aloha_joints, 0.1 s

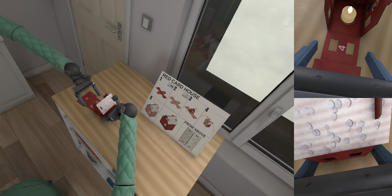R joints 52 29 -55 98 -86 79 -53, 742 36 19, -22 67 -71, 95 31 0, 101. L joints 103 57 -121 119 -80 32 -20, 698 171 38, 19 -60 -78, -95 -31 0, 105. Torso joints 600. Camera 486 -501 864, 47 45 -76, 78 -61 12
[1.800, 1.000, -2.106, 2.077, -1.399, 0.555, -0.357, 0.95, 0.910, 0.505, -0.952, 1.713, -1.506, 1.376, -0.919, 0.92, 0.600]

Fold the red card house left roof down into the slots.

[1.790, 1.003, -2.111, 2.074, -1.409, 0.555, -0.361, 0.95, 0.910, 0.505, -0.952, 1.715, -1.506, 1.375, -0.917, 0.92, 0.600]
